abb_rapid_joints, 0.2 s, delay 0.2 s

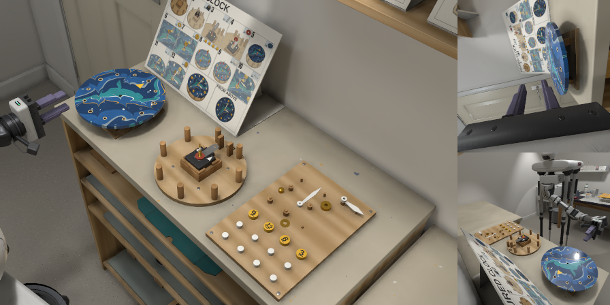R joints -92 58 54 73 59 51 -24, 742 500 115, 98 -21 0, 0 0 -100, 31. Torso joints 585. Base. Camera 100 -437 1020, 58 39 -72, 57 -82 2
MoveAbsJ [-91.8,58.2,54.4,73.2,58.9,51.0,-24.5], vmax, fine, tool0;
g_MoveTo 30.9;
Set_torso [585.3];
Set_base [0.0,0.0,0.0];

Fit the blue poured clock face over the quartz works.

MoveAbsJ [-89.7,53.4,54.4,69.4,58.6,51.4,-17.1], vmax, fine, tool0;
Set_base [0.1,0.0,0.0];
